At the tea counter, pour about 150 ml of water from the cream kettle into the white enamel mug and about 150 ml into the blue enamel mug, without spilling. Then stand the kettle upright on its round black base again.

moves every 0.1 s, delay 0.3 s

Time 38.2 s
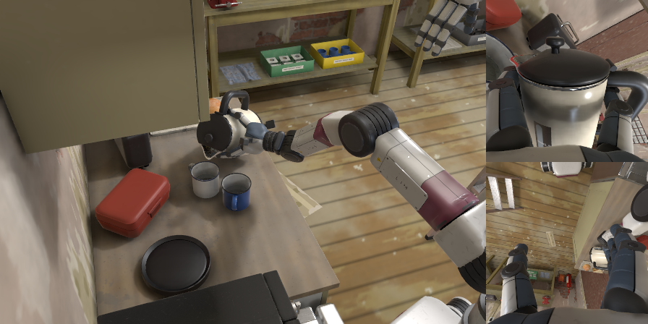C541 R617611482496600505419500441126t500425645i523574647m500574647r477574647e690586466 L488705518412513545516418555117t500563648i523430648m500428647r477426646e570645440

hold
hold
hold
hold
hold
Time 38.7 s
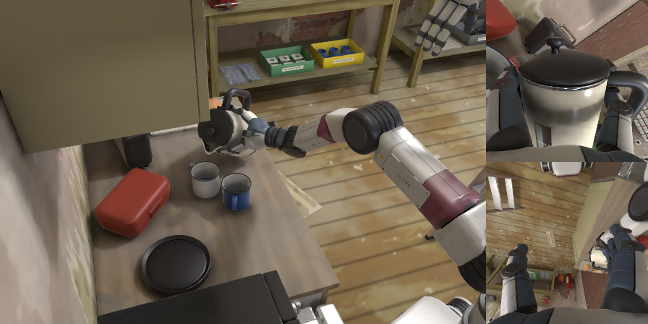C541 R616611482496600505419500441126t500425645i523574647m500574647r477574647e690586466 L488703519411513544520424561117t500563648i523430648m500428647r477427646e572644441

hold
hold
L501495499502500499500
L501492499
L500483497501499500500
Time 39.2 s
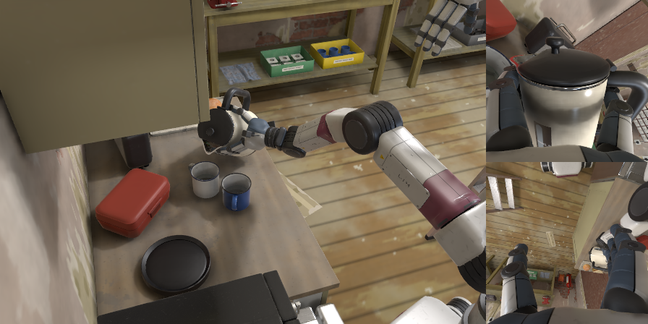C541 R616611482496600505419500441126t500425645i523574647m500574647r477574647e690586466 L488703519411513544520423561117t500563648i523430648m500428647r477427646e572644441

L499475493500499501500e507480497
L498466486498497502500e509472495
L496462479495496503500e508469493
L494461473492494504500e507468490
L493466469490494505500
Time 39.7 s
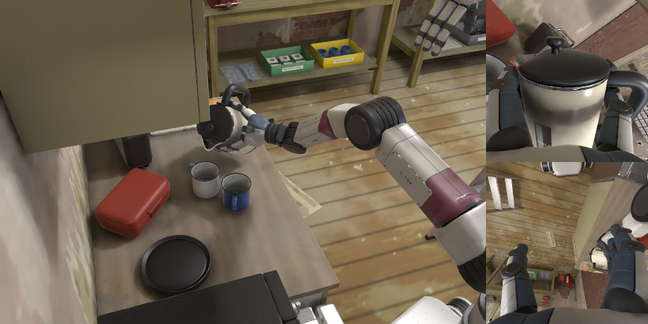C541 R616611482496600505419500441126t500425645i523574647m500574647r477574647e690586466 L488698518411512544520425563117t500563648i523430648m500428647r477427646e573640440

L492470467490493505500
L492475465490493505500
L492480464489492505500
L491487463488492505500
L490493462488492504500
